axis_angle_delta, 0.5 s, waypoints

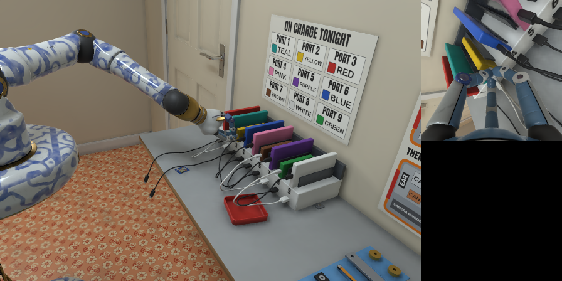R 721 27 876, 81 -1 -58, -58 -3 -81, 2, tips 0 -5 145, 10 4 147, -10 5 147. Base. Camera 198 -784 1367, 42 77 -47, 89 -46 4

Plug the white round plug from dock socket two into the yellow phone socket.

position: 0.1 0.0 0.0; rotation: 0.12 -0.92 0.38 0.2; gripper: 0.0; thumb: 0.0 0.0 0.0; index: 0.0 0.1 0.0; middle: 0.0 0.0 0.0
base: 0.0 0.0 0.0
